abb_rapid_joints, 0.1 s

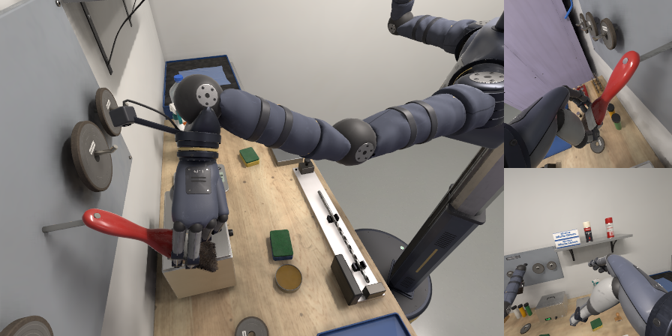R joints 82 35 -17 113 -94 79 -114, 439 -86 705, 1 85 -52, 89 23 39, 96, tips 15 -12 123, 21 106 124, 4 106 125, -13 107 122, -28 104 102. L joints 78 52 1 38 -31 -101 80, 426 816 429, 15 23 -96, 73 -68 -6, 43, tips 15 -17 124, 24 -77 125, 6 -74 126, -10 -43 56, -22 -42 51. Torso joints 891. Camera 209 933 792, 41 -60 -69, -84 -54 -3
T_ROB_R: MoveAbsJ [81.9,35.5,-17.2,112.6,-93.6,79.3,-113.6], vmax, fine, tool0;
T_ROB_R: g_MoveTo 96.0;
T_ROB_R: Set_thumb [14.9,-12.0,123.1];
T_ROB_R: Set_index [21.1,105.6,124.2];
T_ROB_R: Set_middle [3.9,106.3,125.3];
T_ROB_R: Set_ring [-12.6,106.7,121.6];
T_ROB_R: Set_little [-28.1,104.3,102.2];
T_ROB_L: MoveAbsJ [77.8,51.8,0.8,38.0,-30.9,-100.6,80.4], vmax, fine, tool0;
T_ROB_L: g_MoveTo 43.2;
T_ROB_L: Set_thumb [15.1,-17.2,124.1];
T_ROB_L: Set_index [24.1,-76.6,125.4];
T_ROB_L: Set_middle [6.2,-74.1,125.5];
T_ROB_L: Set_ring [-10.0,-43.3,55.6];
T_ROB_L: Set_little [-21.8,-41.7,51.1];
Set_torso [891.2];

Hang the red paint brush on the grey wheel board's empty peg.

T_ROB_L: MoveAbsJ [75.5,52.0,2.1,40.5,-30.1,-100.6,81.1], vmax, fine, tool0;
T_ROB_L: g_MoveTo 28.1;
T_ROB_L: Set_thumb [18.9,-52.0,113.3];
T_ROB_L: Set_index [21.6,-56.0,120.4];
T_ROB_L: Set_middle [5.8,-59.4,120.7];
T_ROB_L: Set_ring [-10.2,-43.6,55.4];
T_ROB_L: Set_little [-21.1,-40.8,51.8];
